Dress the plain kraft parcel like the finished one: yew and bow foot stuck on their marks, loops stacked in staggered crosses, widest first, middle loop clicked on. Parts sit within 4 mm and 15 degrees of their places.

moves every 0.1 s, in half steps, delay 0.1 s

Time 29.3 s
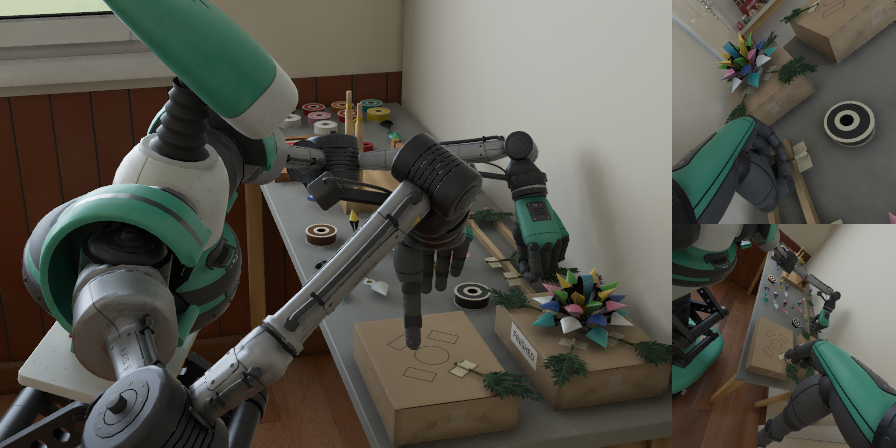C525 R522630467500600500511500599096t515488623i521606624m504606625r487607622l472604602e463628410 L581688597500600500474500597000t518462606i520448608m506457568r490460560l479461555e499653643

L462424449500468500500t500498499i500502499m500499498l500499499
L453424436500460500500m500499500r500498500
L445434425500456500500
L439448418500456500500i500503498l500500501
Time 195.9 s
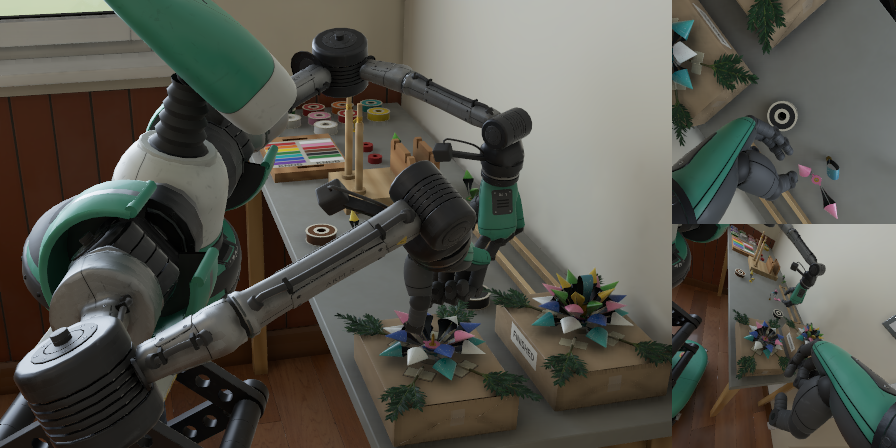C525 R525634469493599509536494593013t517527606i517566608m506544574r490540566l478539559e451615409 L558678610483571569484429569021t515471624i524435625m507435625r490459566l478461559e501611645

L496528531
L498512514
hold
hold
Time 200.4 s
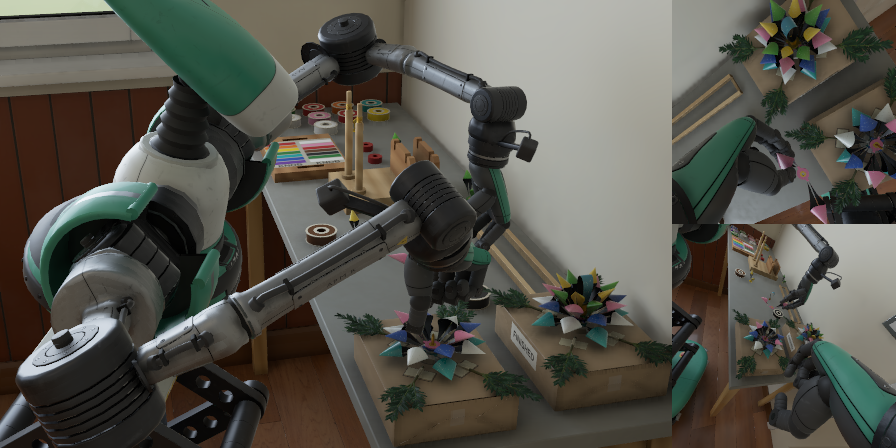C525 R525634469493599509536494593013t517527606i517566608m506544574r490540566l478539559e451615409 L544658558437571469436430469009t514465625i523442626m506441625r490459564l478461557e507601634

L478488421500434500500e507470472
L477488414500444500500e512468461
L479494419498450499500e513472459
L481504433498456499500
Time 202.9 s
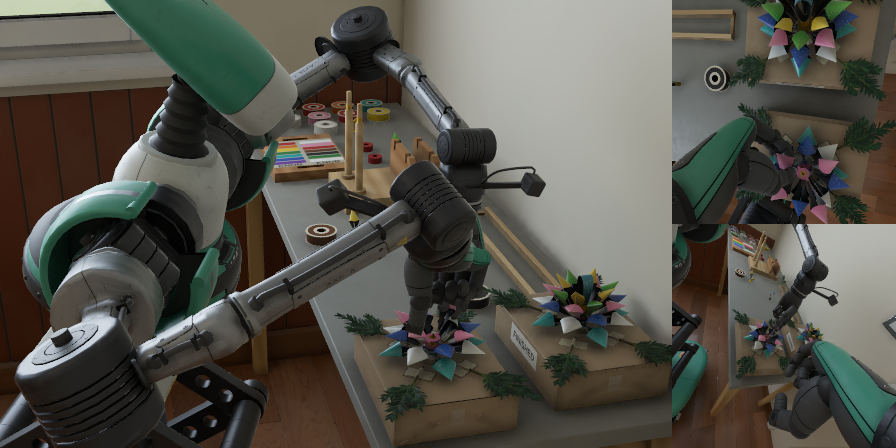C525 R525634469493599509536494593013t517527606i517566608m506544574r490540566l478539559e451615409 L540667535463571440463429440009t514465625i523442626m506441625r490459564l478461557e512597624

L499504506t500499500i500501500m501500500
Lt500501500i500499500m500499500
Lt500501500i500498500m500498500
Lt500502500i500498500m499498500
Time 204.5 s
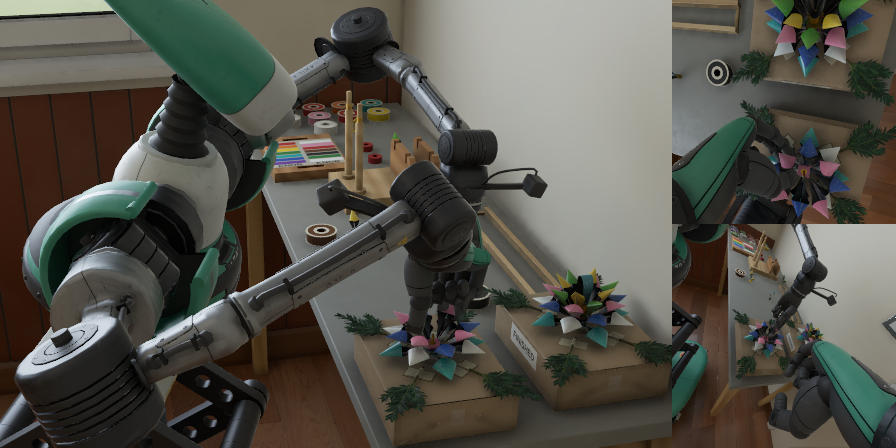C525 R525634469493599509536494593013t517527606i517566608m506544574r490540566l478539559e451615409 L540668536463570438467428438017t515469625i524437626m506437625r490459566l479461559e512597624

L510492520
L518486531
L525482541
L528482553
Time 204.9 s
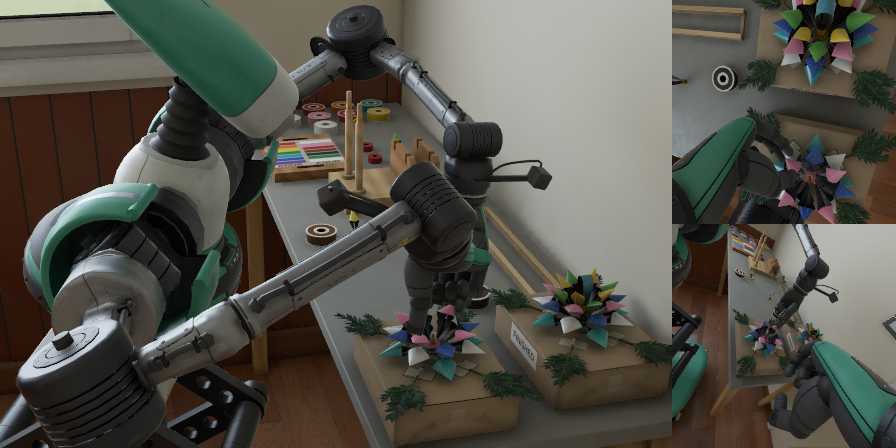C525 R525634469493599509536494593013t517527606i517566608m506544574r490540566l478539559e451615409 L543665542463570438467428438017t515469625i524437626m506437625r490459566l479461559e510597628

L530486563502502501500t500502500i500498500m501498501
L528492571502514501500m501498501e480508533
L523500577504530502500m500498500
L520504583504548500500
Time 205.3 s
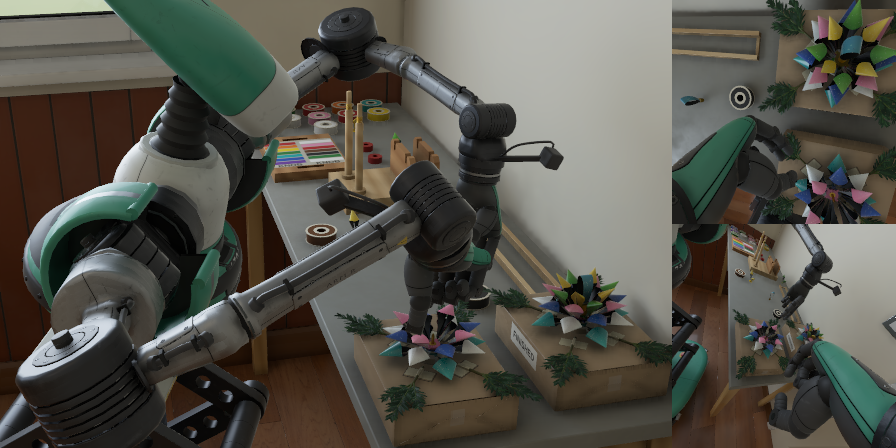C525 R525634469493599509536494593013t517527606i517566608m506544574r490540566l478539559e451615409 L549663556457570443461429441021t515471625i524435626m507435626r490459566l479461559e506600635

L520508587507564499500
L523508600508570497500
L524508609508570497500e484514524
L521510614506570496500e483510523
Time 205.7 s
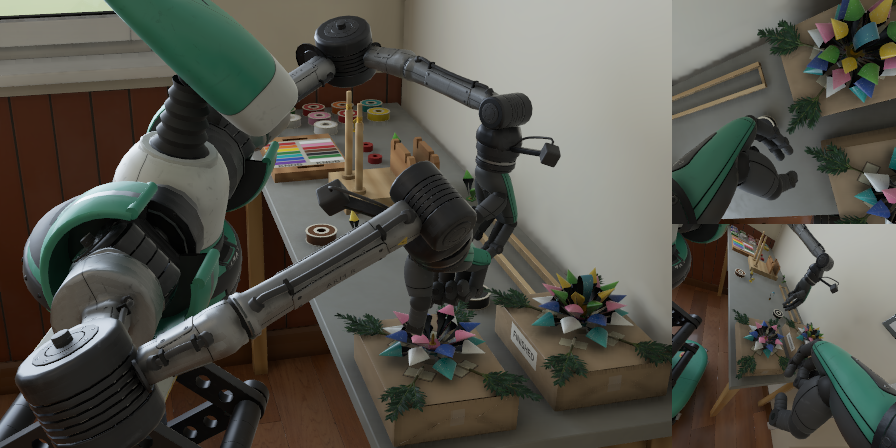C525 R525634469493599509536494593013t517527606i517566608m506544574r490540566l478539559e451615409 L553665578438573472437432463021t515471625i524435626m506435625r490459566l479461559e504604640

L521508614506570496500
L518510615506570496500
L519510613505570494500
L518510615503572493500
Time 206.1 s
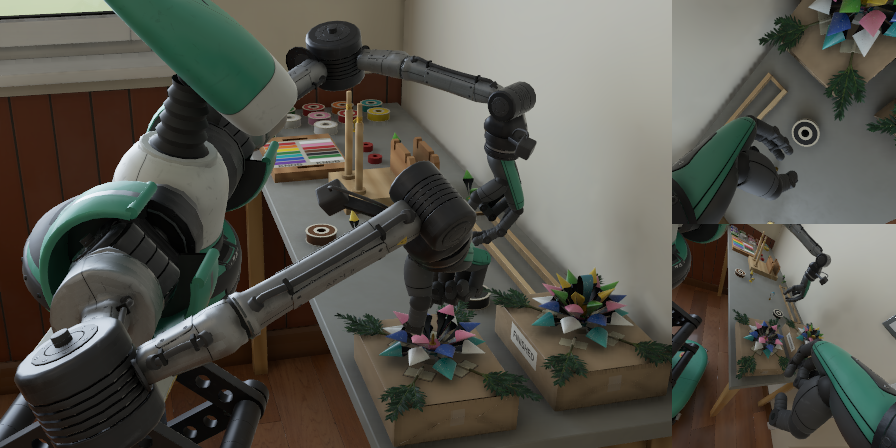C525 R525634469493599509536494593013t517527606i517566608m506544574r490540566l478539559e451615409 L557668603435575507424435496021t515471625i524435626m506435625r490459566l479461559e499608646

L516510616503572495500e466516530
L516510616503570495500
L516508616503570493500
L515508618502570492500
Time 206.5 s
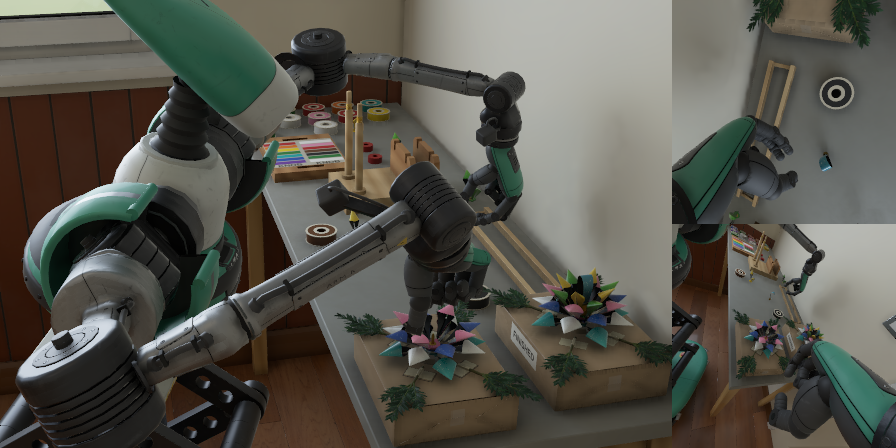C525 R525634469493599509536494593013t517527606i517566608m506544574r490540566l478539559e451615409 L561670629450578538428438533021t515471625i524435626m506435625r490459566l479461559e492613652

L513510617501572494500
L512510619498572495500
L512510619498570495500e467518518
L512510619498570495500e472512511
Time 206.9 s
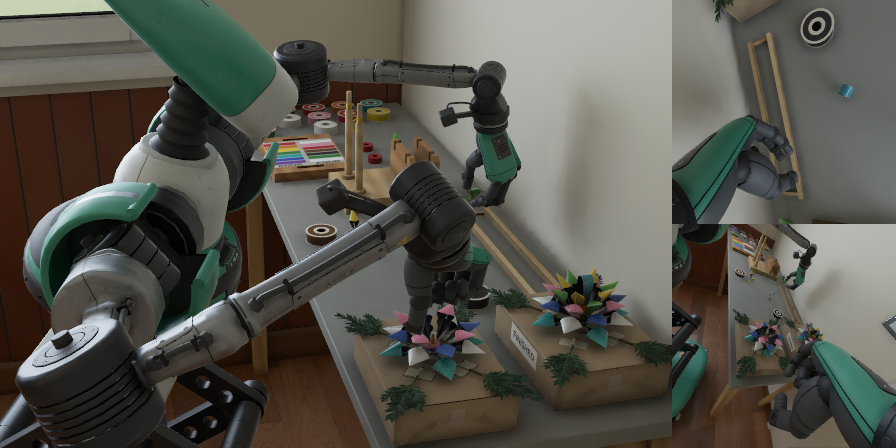C525 R525634469493599509536494593013t517527606i517566608m506544574r490540566l478539559e451615409 L565672654478580555451442565021t515471625i524435626m506435625r490459566l479461559e484618657

L512508614496572494500
L507512596496574494500
L507508579496570494500
L510512571499546497500
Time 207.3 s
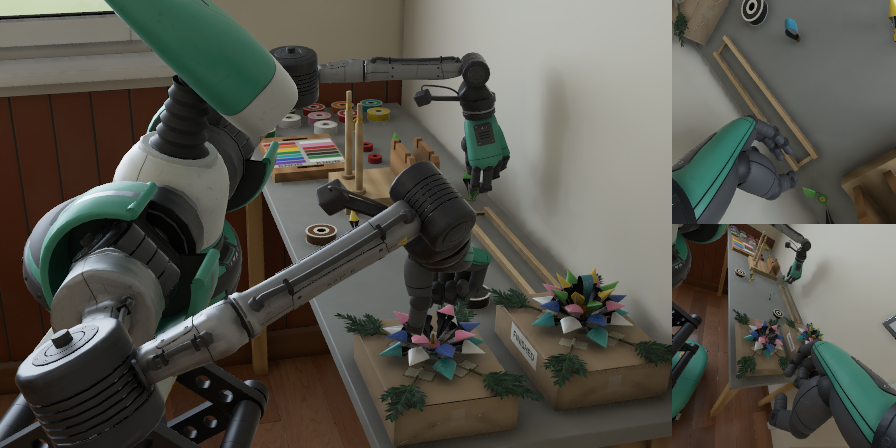C525 R525634469493599509536494593013t517527606i517566608m506544574r490540566l478539559e451615409 L568675675511582556486446583021t515471625i524435626m506435625r490459566l479461559e481621659

L513516570
L511522552500504500500
L508524530
L503516512
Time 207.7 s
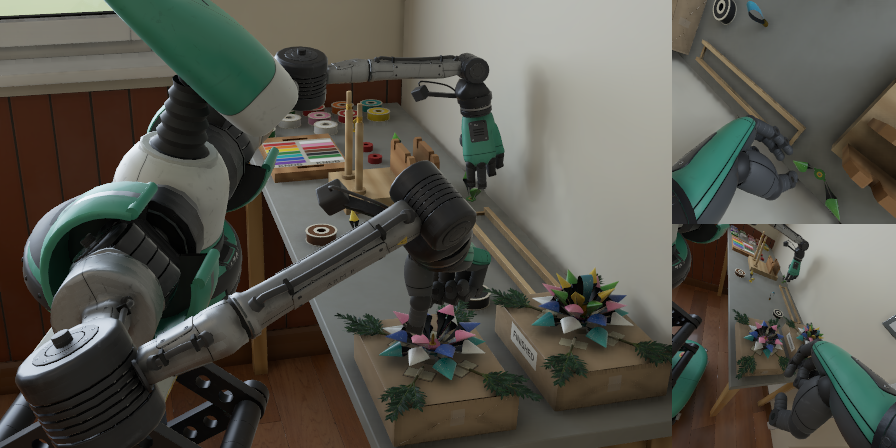C525 R525634469493599509536494593013t517527606i517566608m506544574r490540566l478539559e451615409 L570679686516582554493446584021t515471625i524435626m506435625r490459566l479461559e486621657

hold
hold
hold
L499514506
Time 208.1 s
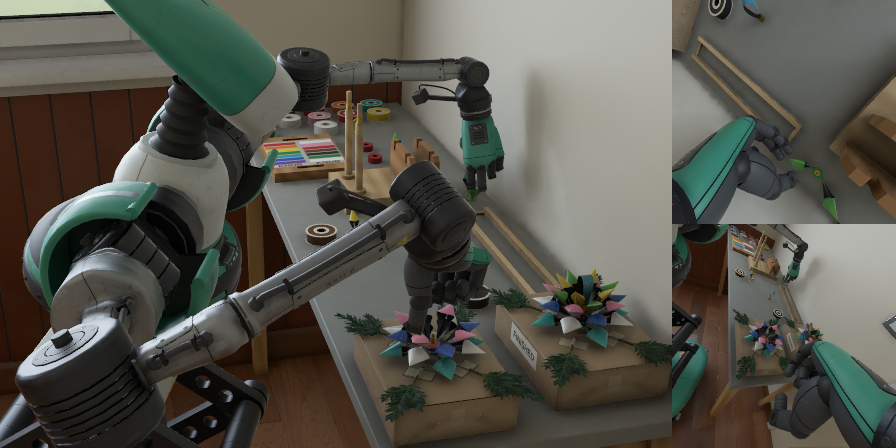C525 R525634469493599509536494593013t517527606i517566608m506544574r490540566l478539559e451615409 L570680687516582555493446584021t515471625i524435626m506435625r490459566l479461559e486621657

L500528513
L501530516
L504524515
L503518512500502500500
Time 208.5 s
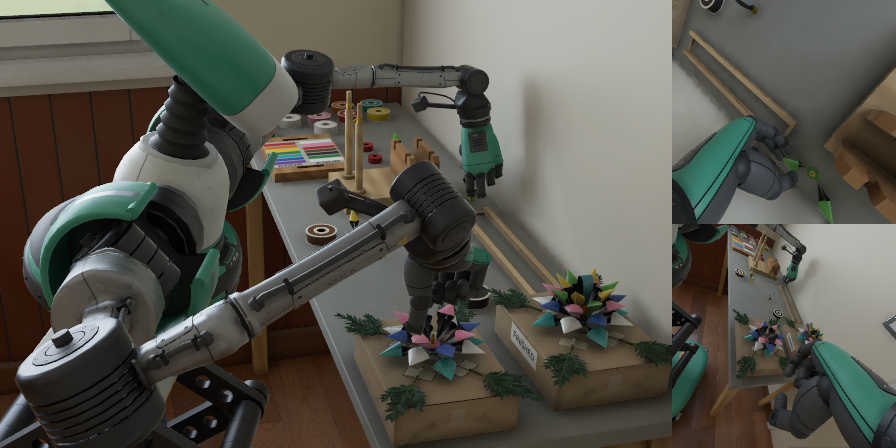C525 R525634469493599509536494593013t517527606i517566608m506544574r490540566l478539559e451615409 L570685690516582555493446584021t515471625i524435626m506435625r490459566l479461559e488622656

L504516511
L503514508
L501510507
hold
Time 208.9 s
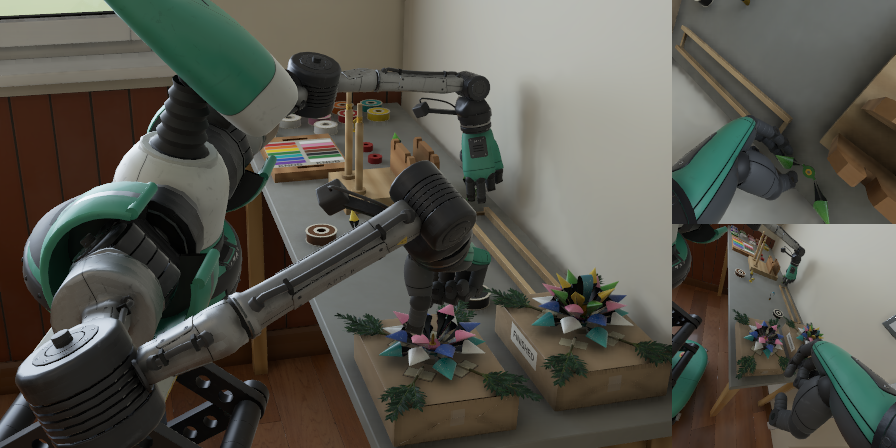C525 R525634469493599509536494593013t517527606i517566608m506544574r490540566l478539559e451615409 L571688692516582555493446584021t515471625i524435626m506435625r490459566l479461559e490623655

hold
L500500500t500496500i500504500m500503500
L500500500t500494500i500507500m500505500
Lt500494500m500505500
Lt500495500i500507500m500505500
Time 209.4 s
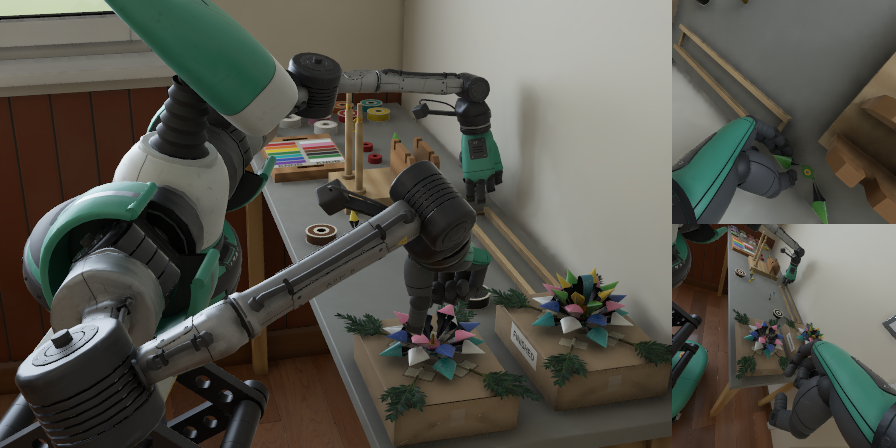C525 R525634469493599509536494593013t517527606i517566608m506544574r490540566l478539559e451615409 L571688692516582555493446584013t515467625i524440626m506438625r490459566l479461559e490623654

Lt500495500i500507500m500505500
Lt500499500i500502499m500505500
Lt501496498i499503498m500501499
Lr500500499l500500499
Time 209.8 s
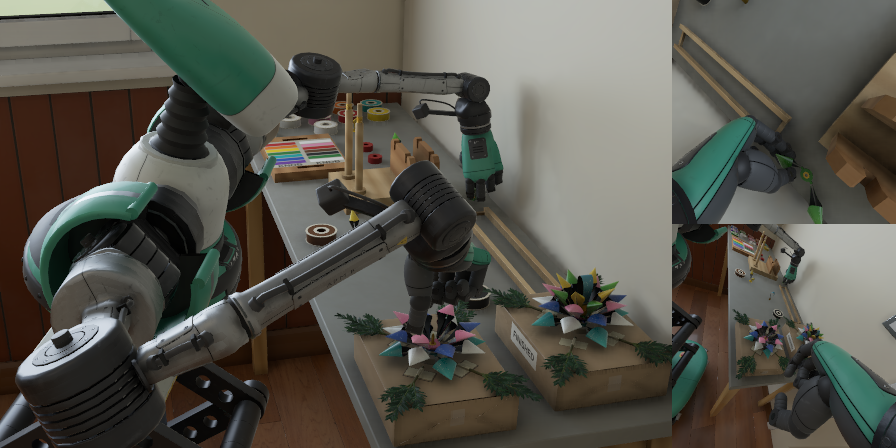C525 R525634469493599509536494593013t517527606i517566608m506544574r490540566l478539559e451615409 L571688692516582555493446584008t515466625i524444626m506443626r490459566l479461559e490623654

Lr500500498
Lt500496499l500500498
hold
hold
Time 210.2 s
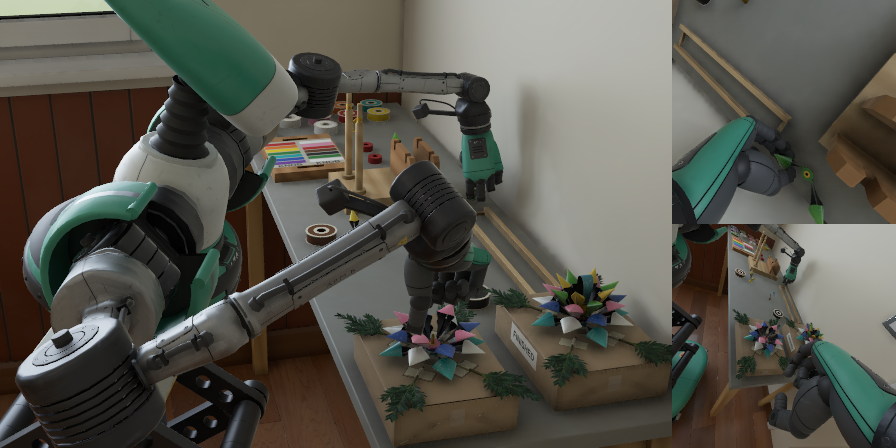C525 R525634469493599509536494593013t517527606i517566608m506544574r490540566l478539559e451615409 L571688692516582555493446584008t515465624i524443626m506441625r490460564l479461558e490623654

L499478497
L498454490
L491440463500498500500
L485438433
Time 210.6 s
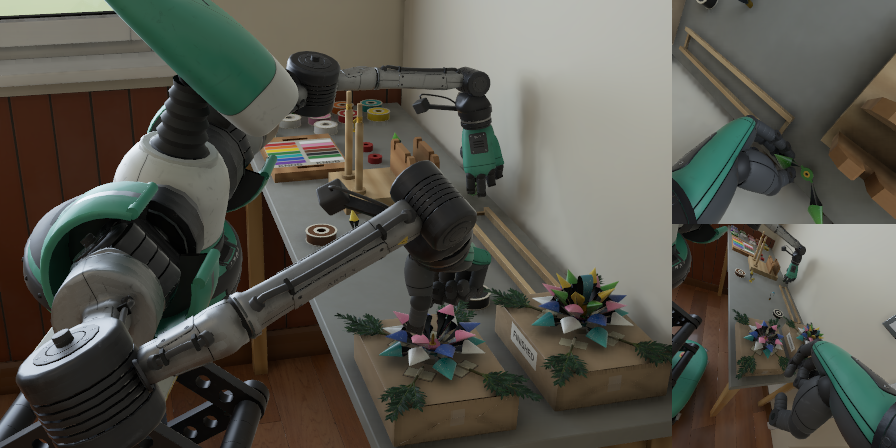C525 R525634469493599509536494593013t517527606i517566608m506544574r490540566l478539559e451615409 L571682690516582555493446584008t514465624i524443626m506441625r490460564l478461557e487621656

L480438406500496500500
L477440394500496500500
L477444390500496500500
L476446387500496500500
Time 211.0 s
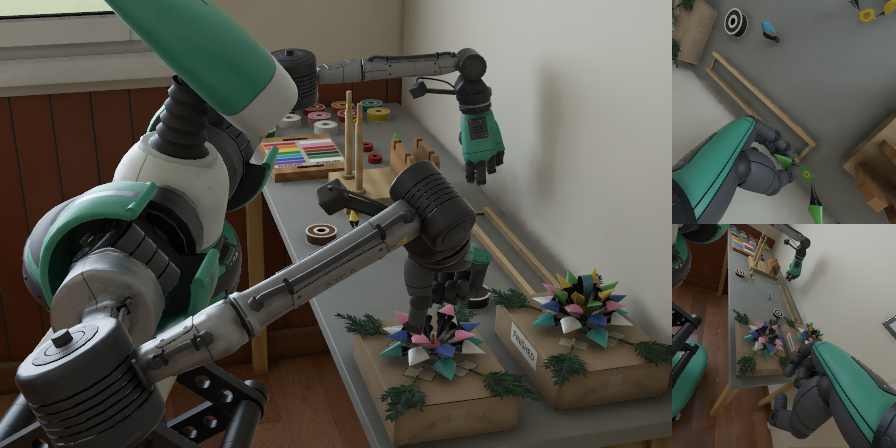C525 R525634469493599509536494593013t517527606i517566608m506544574r490540566l478539559e451615409 L567670670516582555491446583008t514465624i524443626m506441625r490460564l478461557e478622660

L477446385
L477450385499496502500
L477458381e510482494
L476468378499496502500e514476489
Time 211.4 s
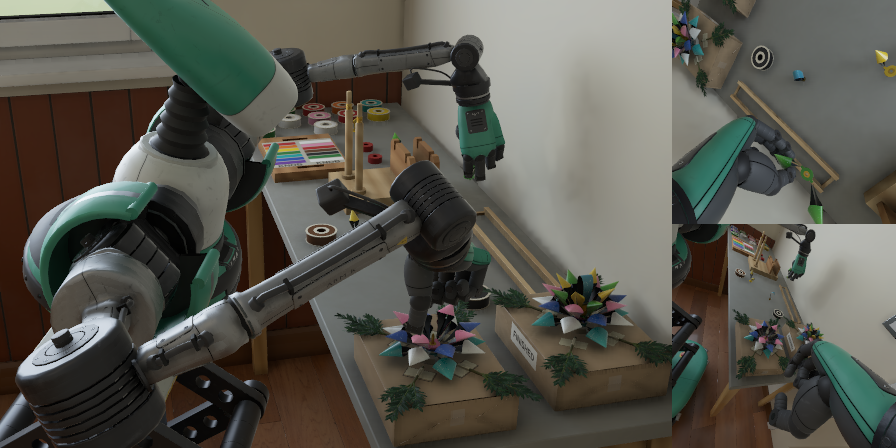C525 R525634469493599509536494593013t517527606i517566608m506544574r490540566l478539559e451615409 L562659646514582556489445583008t514465624i524443626m506441625r490460564l478461557e478620660

L475480375e520476490
L475492375500498500500e527478486
L476496373498498499500e534472481
L476498373498496499500
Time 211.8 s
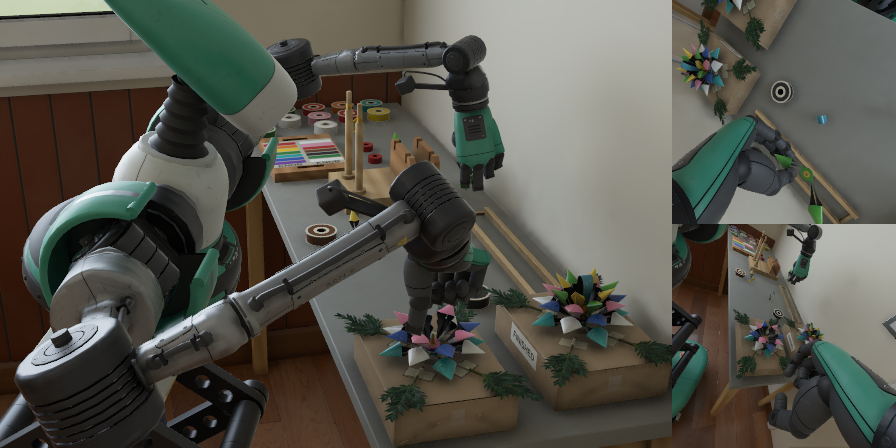C525 R525634469493599509536494593013t517527606i517566608m506544574r490540566l478539559e451615409 L557656620513582556488445583008t514465624i524443626m506441625r490460564l478461557e483615657

L474500373
L474500373
L476500373497498501500e557458450
L476500373497496501500e556452443
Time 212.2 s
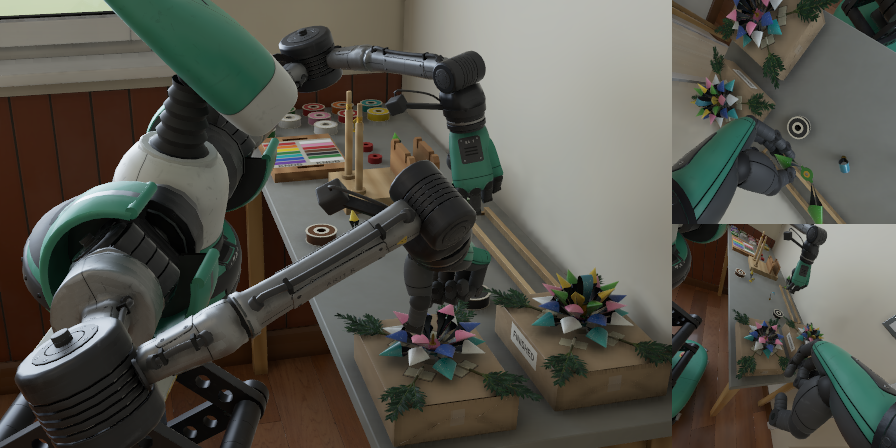C525 R525634469493599509536494593013t517527606i517566608m506544574r490540566l478539559e451615409 L552655594512582556486445582008t514465624i524443626m506441625r490460564l478461557e494607649

L473498374498496499500e556452434
L473496374498496499500
L474496373
L476496373497498501500
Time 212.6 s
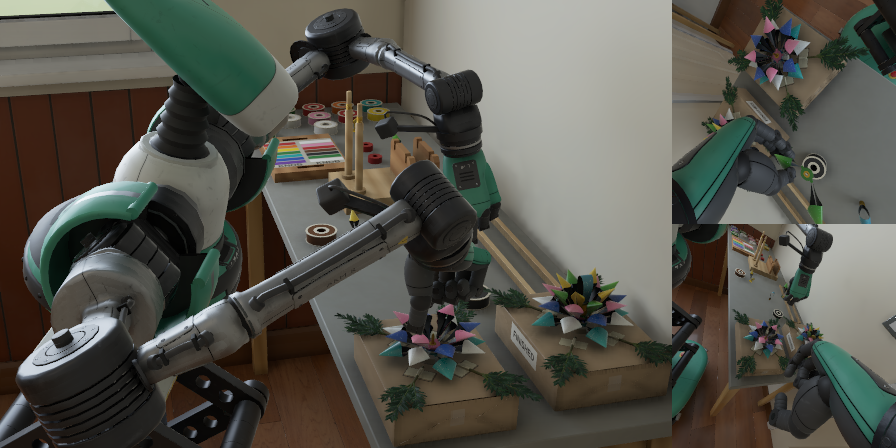C525 R525634469493599509536494593013t517527606i517566608m506544574r490540566l478539559e451615409 L546655567510582557484445582008t514465624i524443626m506441625r490460564l478461557e507598633

L476494373498498499500t502496499m500502499e545466402
L473492374498496499500e536466396
L473492374e532474391
L474494379497498501500e527486393
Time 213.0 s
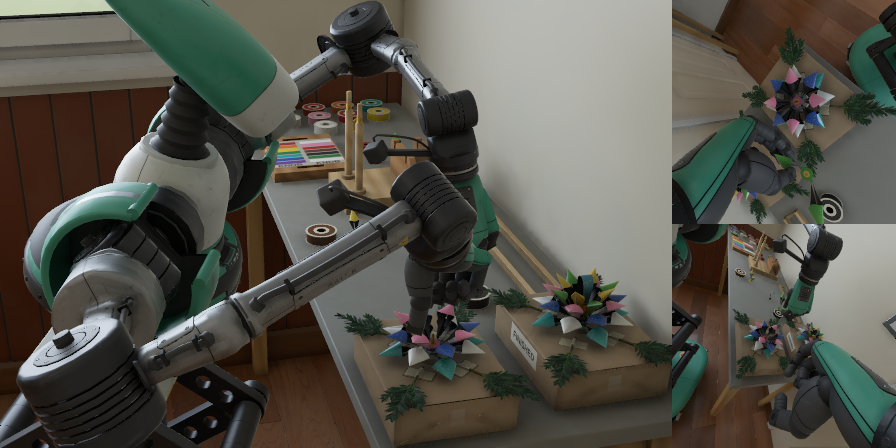C525 R525634469493599509536494593013t517527606i517566608m506544574r490540566l478539559e451615409 L541654541509582557482445582008t515465624i524443626m506442625r490460564l478461557e515592611

L477504394497498501500e518492402
L481514414
L491522449
L497528483
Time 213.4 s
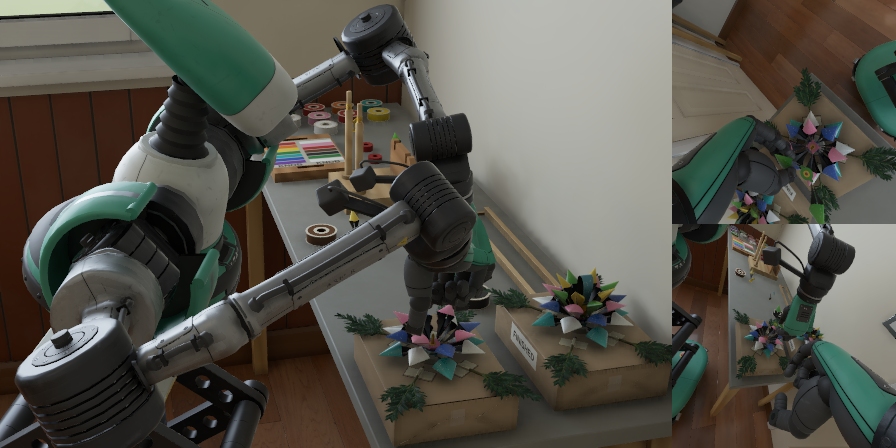C525 R525634469493599509536494593013t517527606i517566608m506544574r490540566l478539559e451615409 L537655520508582557481445582008t515465624i524443626m506442625r490460564l478461557e519592594

L500520500
hold
hold
hold
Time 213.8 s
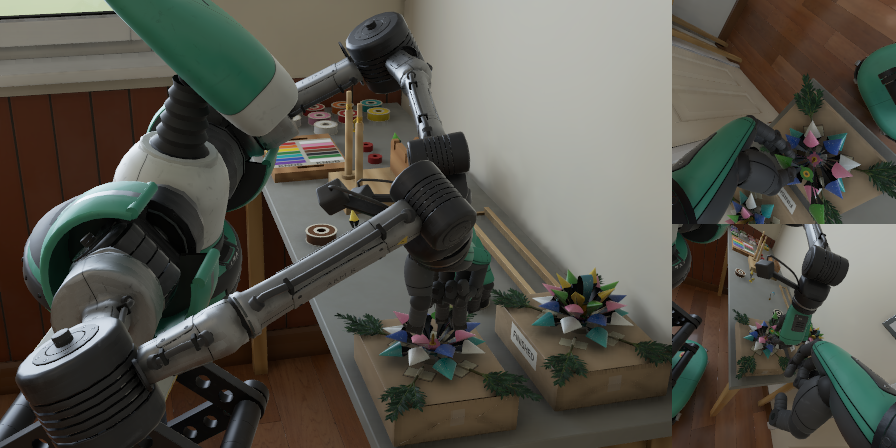C525 R525634469493599509536494593013t517527606i517566608m506544574r490540566l478539559e451615409 L537659519508582556481446582008t515465624i524443626m506442625r490460564l478461557e519593594

L491514496
L485526490
L488530492
L496524498
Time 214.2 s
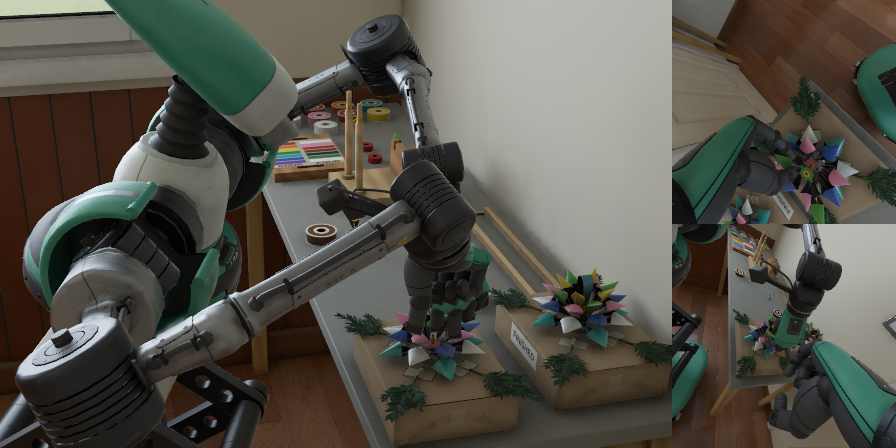C525 R525634469493599509536494593013t517527606i517566608m506544574r490540566l478539559e451615409 L535663518508582556481446582008t515465624i524443626m506442625r490460564l478461557e520594593

L501518503
L503510504
L502504501t500496499m500501500
L502504501e497494496
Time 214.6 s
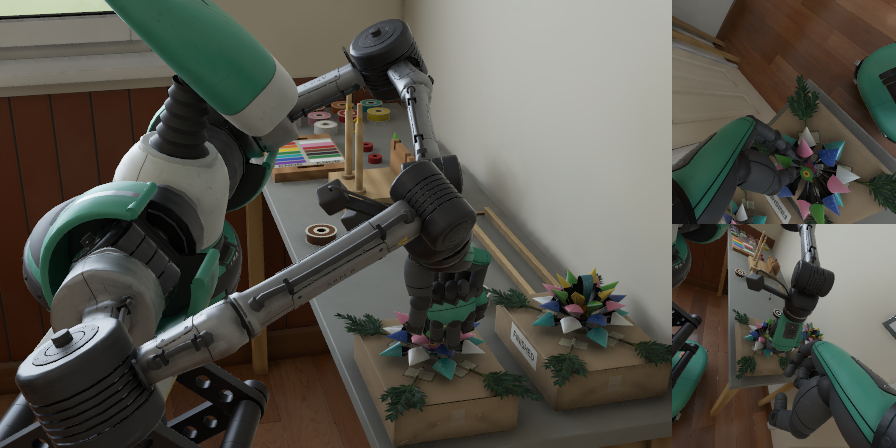C525 R525634469493599509536494593013t517527606i517566608m506544574r490540566l478539559e451615409 L535666518508582556481446582008t515465624i524443626m506442625r490460564l478461557e520595593

L500506500e498496495
L500508500
hold
hold
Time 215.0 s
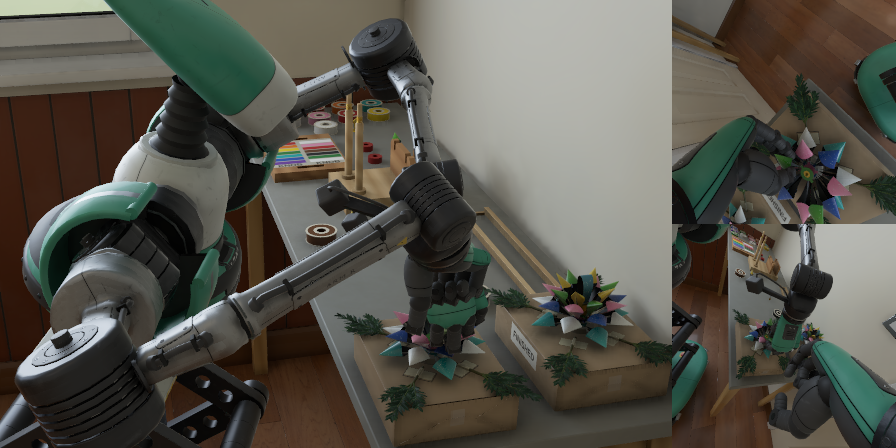C525 R525634469493599509536494593013t517527606i517566608m506544574r490540566l478539559e451615409 L535667518508582556481446582008t515465624i524443626m506441625r490460564l478461557e520595592

hold
hold
hold
L501498503495492496500
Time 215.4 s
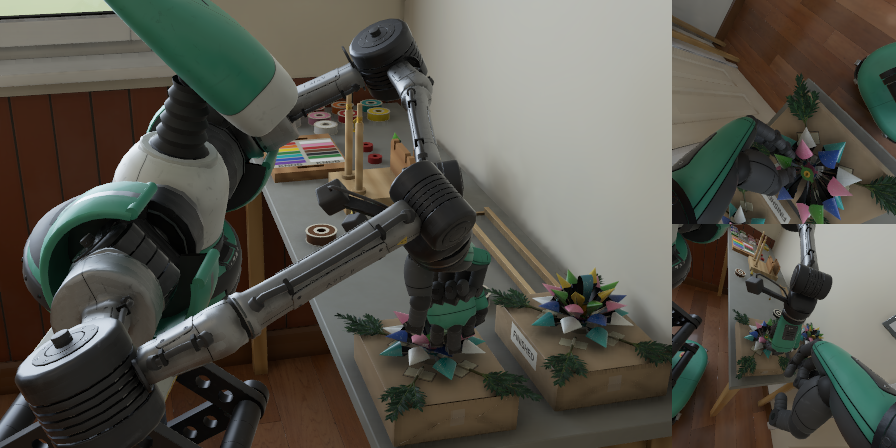C525 R525634469493599509536494593013t517527606i517566608m506544574r490540566l478539559e451615409 L535667518508582556481446582008t515465624i524443626m506441625r490460564l478461557e520595592

L502498505490486493500t500497500i500502500
L502498505491488496500t500499500i500501500m500501500
Lt500501500i500499500m500499500
Lm500498500
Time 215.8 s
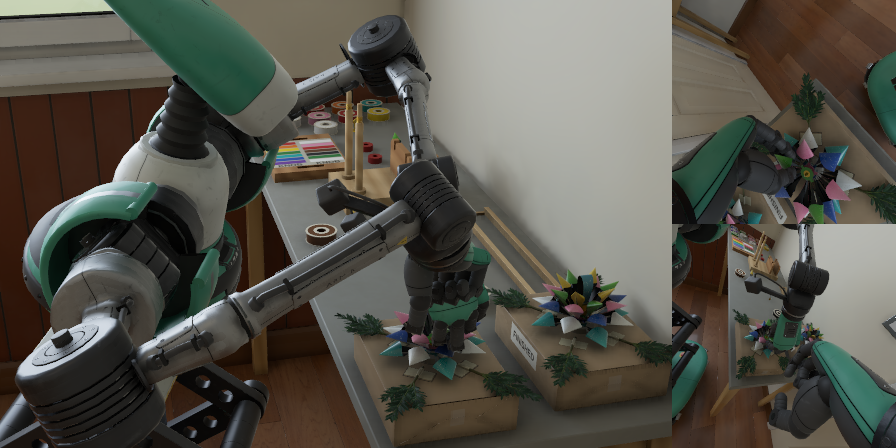C525 R525634469493599509536494593013t517527606i517566608m506544574r490540566l478539559e451615409 L536667519506585552474451583009t515466625i524443626m506441626r490460564l478461557e520594595

Lt500502500i500498500m500497500
Lt500503500i500497500m500497500
Li500495500
Lr500500501l500500501
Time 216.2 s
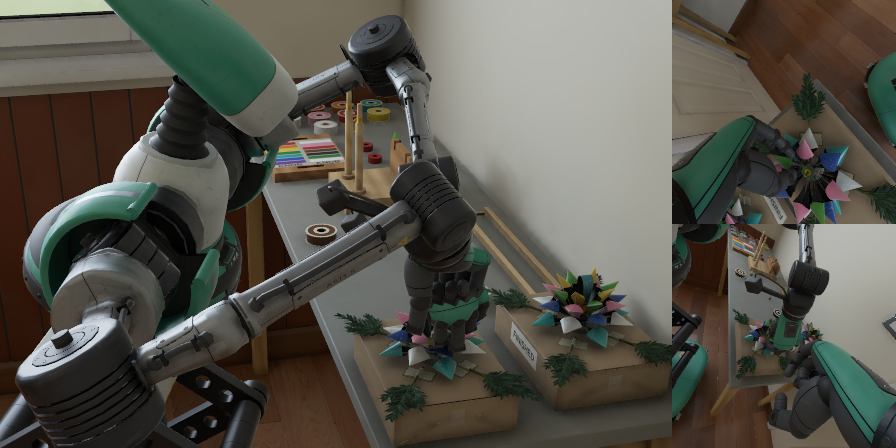C525 R525634469493599509536494593013t517527606i517566608m506544574r490540566l478539559e451615409 L536667519506585553474451583015t514469625i524439626m506438626r490460564l478461557e520594595

Lr500500502l500500502
hold
hold
hold
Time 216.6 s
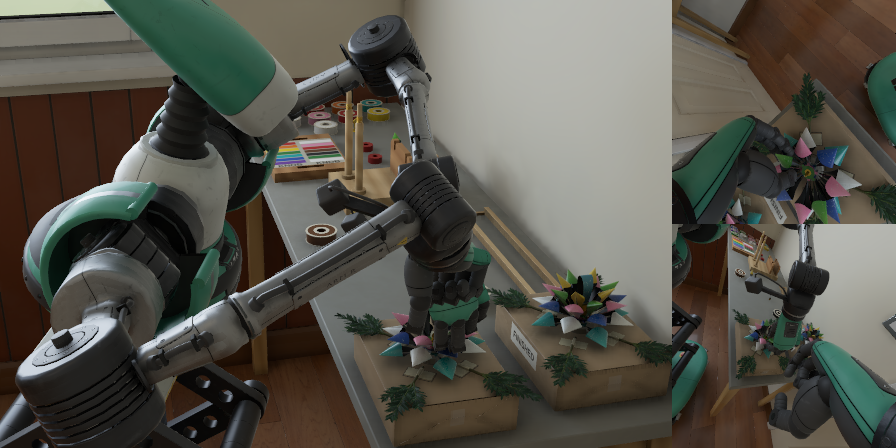C525 R525634469493599509536494593013t517527606i517566608m506544574r490540566l478539559e451615409 L536667519506585553474451583017t514469625i524437626m506438626r490460566l478461559e520594595

hold
hold
hold
hold
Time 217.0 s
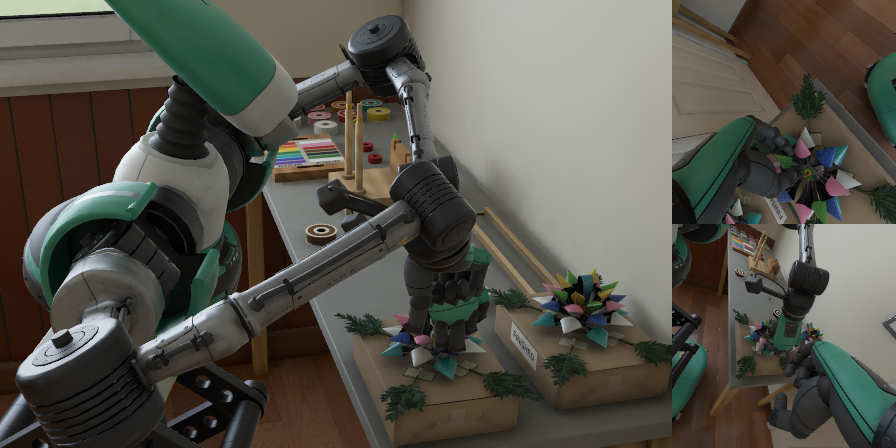C525 R525634469493599509536494593013t517527606i517566608m506544574r490540566l478539559e451615409 L536667519506585553474451583017t514469625i524437626m506438626r490460566l478461559e520594595

hold
hold
L502492492
L502484481
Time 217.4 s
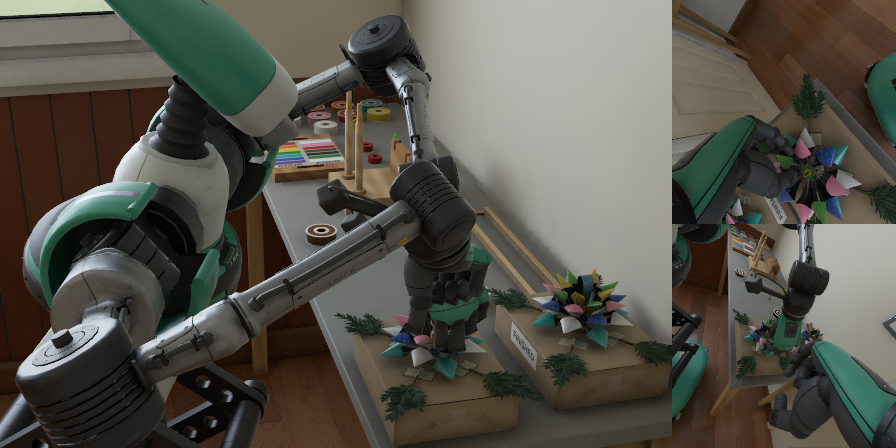C525 R525634469493599509536494593013t517527606i517566608m506544574r490540566l478539559e451615409 L536667518506585553474451583017t514469625i524437626m506438626r490460566l478461559e520594595

L506476469
L507470466
L511462477
L512458497500496500500t501501500i500499500m500498500
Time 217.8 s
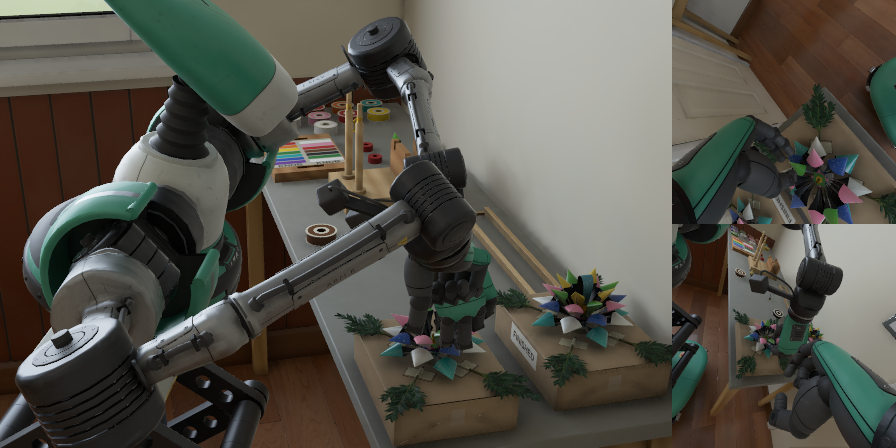C525 R525634469493599509536494593013t517527606i517566608m506544574r490540566l478539559e451615409 L538661512506585553474451583017t514469625i524437626m506438626r490460566l478461559e520593590

L514464531499470502500t501502500i500498500e488478521
L514474564498442504500m500498500e484474548
L514478595500428504500e481478573
L516478616500426504500e477484591
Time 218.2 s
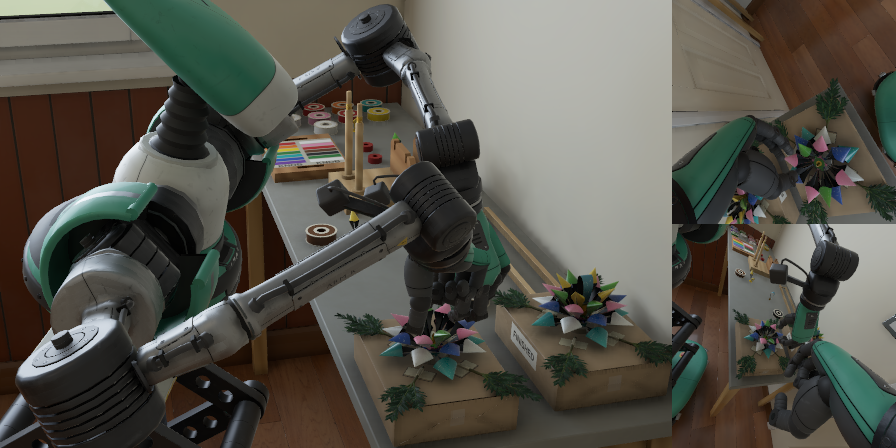C525 R525634469493599509536494593013t517527606i517566608m506544574r490540566l478539559e451615409 L540654524487585551449450570021t515471625i524435626m506435626r490460566l478461559e517589598

L518478626498426504500e470488601
L516478629498426504500e462492604
L513484630498428504500e456502601
L514488629498428504500e454512598
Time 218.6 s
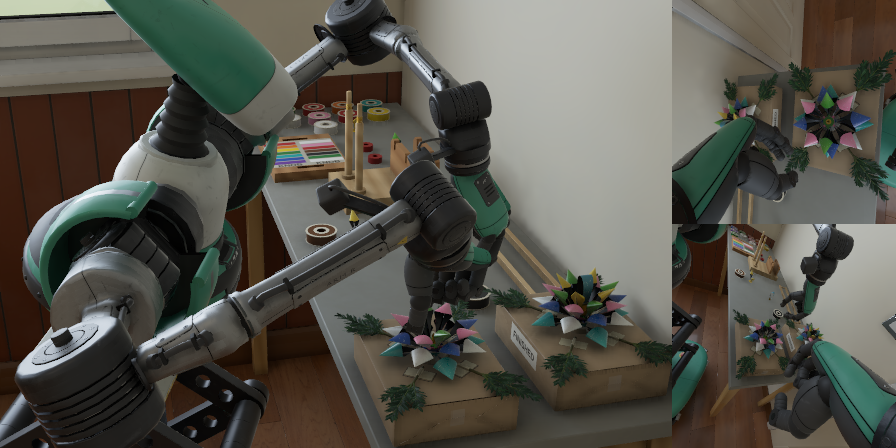C525 R525634469493599509536494593013t517527606i517566608m506544574r490540566l478539559e451615409 L542650550461585535421450536021t515471625i524435626m506435626r490460566l478461559e509588620

L514492629496426503500e451520594
L513494630496426503500e450538596
L512498634497426501500e447550592
L511500636497424501500e443554583
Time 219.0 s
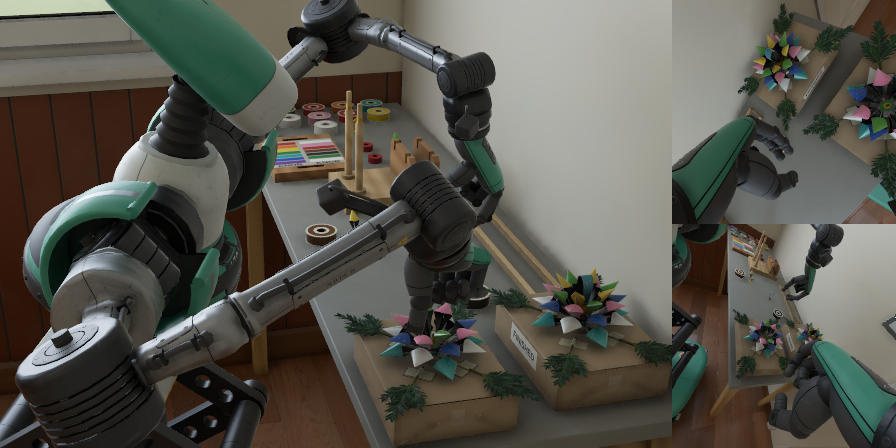C525 R525634469493599509536494593013t517527606i517566608m506544574r490540566l478539559e451615409 L544649575448585506415448493021t515471625i524435626m506435626r490460566l478461559e498595640

L511500636497424501500e442564576
L508502637497424501500
L505504633498426499500
L505504629496426498500
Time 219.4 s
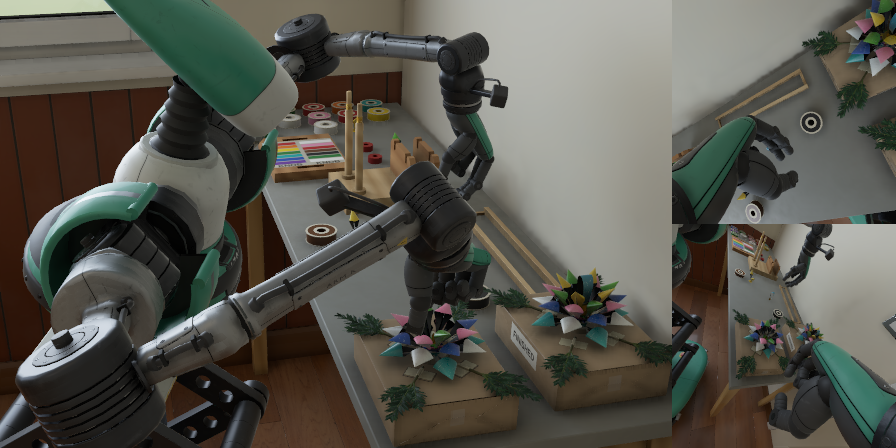C525 R525634469493599509536494593013t517527606i517566608m506544574r490540566l478539559e451615409 L546650602453585475431447451021t515471625i524435626m506435626r490460566l478461559e485608654

L505508629496428498500
L504512631499428497500
L503516632499428497500
L503518630499426497500
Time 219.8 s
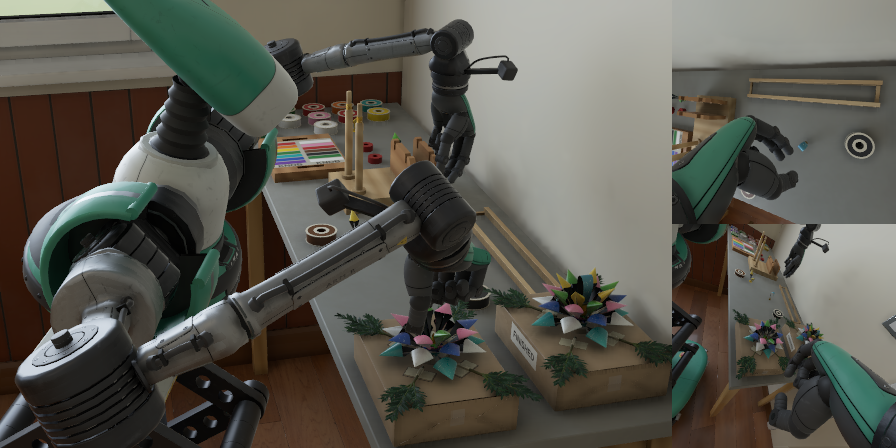C525 R525634469493599509536494593013t517527606i517566608m506544574r490540566l478539559e451615409 L547652627473584453463446424021t515471625i524435626m506435626r490460566l478461559e474620661

L502518625499428497500
L501516614500434496500
L500512593502446496500
L500510569501460498500
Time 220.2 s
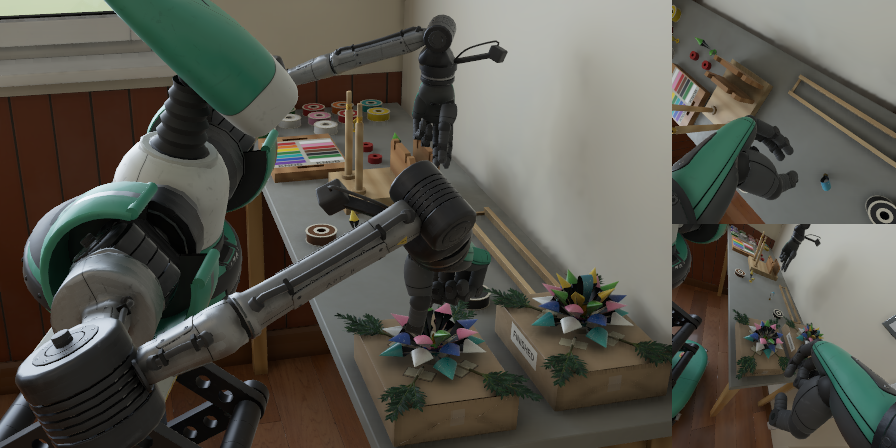C525 R525634469493599509536494593013t517527606i517566608m506544574r490540566l478539559e451615409 L549655650500584445500445416021t515471625i524435626m506435626r490460566l478461559e468627663

L502506538501478498500
hold
hold
L500498500502500501500
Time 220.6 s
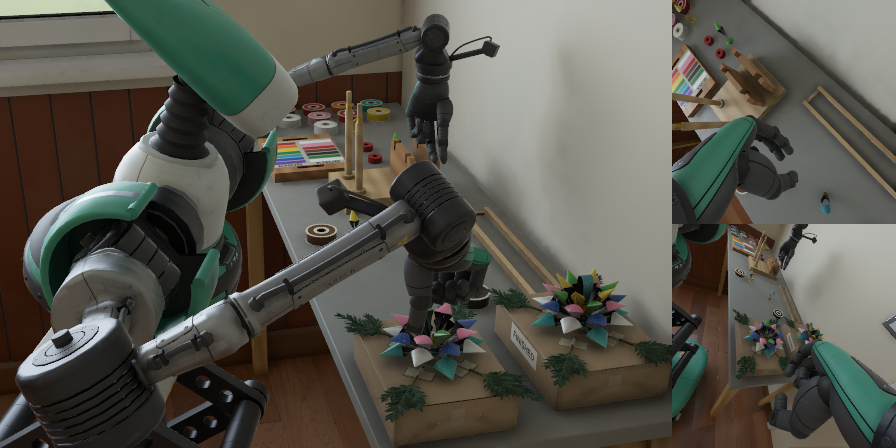C525 R525634469493599509536494593013t517527606i517566608m506544574r490540566l478539559e451615409 L549656655506584446508445417021t515471625i524435626m506435626r490460566l478461559e467627663

hold
hold
B499504500
B496510500
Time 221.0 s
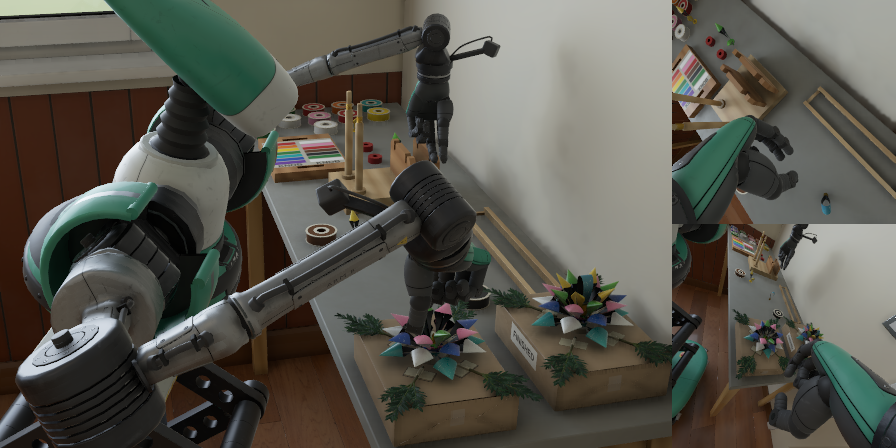C525 R525634469493599509536494593013t517527606i517566608m506544574r490540566l478539559e451615409 L549656655505584446508446416021t515471625i524435626m506435626r490460566l478461559e467627663

B493519500
L497502505 B490526500
B488533500
B485538499
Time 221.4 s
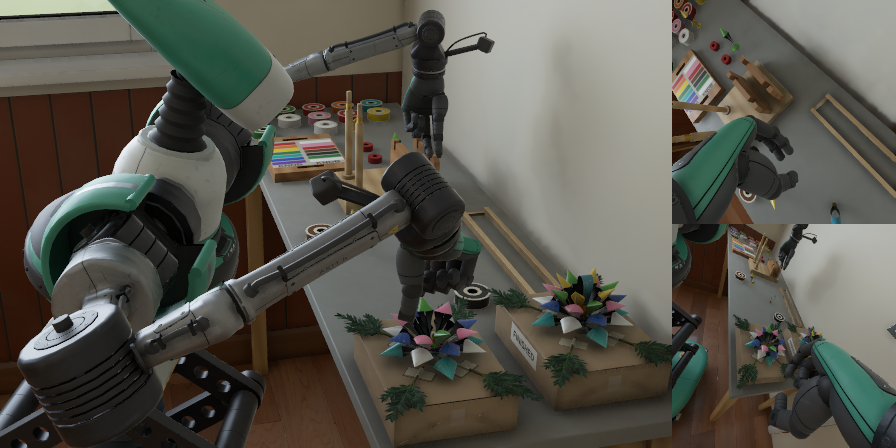C525 R522634480493599509536494593013t517527606i517566608m506544574r490540566l478539559e448615420 L546656666505584446508446416021t515471625i524435626m506435626r490460566l478461559e464627674

B484544499
B482547499
B481550500
B481551500
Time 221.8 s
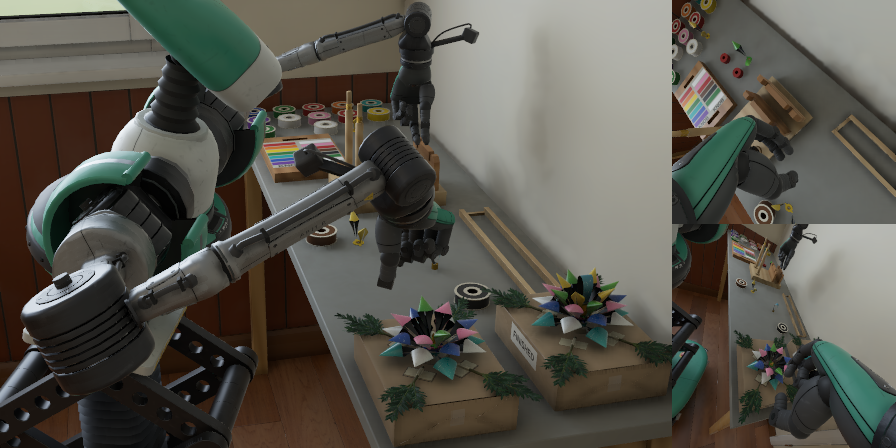C525 R517634499493599509536494593013t517527606i517566608m506544574r490540566l478539559e443615440 L542656685505584446508446416021t515471625i524435626m506435626r490460566l478461559e459627694

B481552500
B481550500
B482548500
B483545499
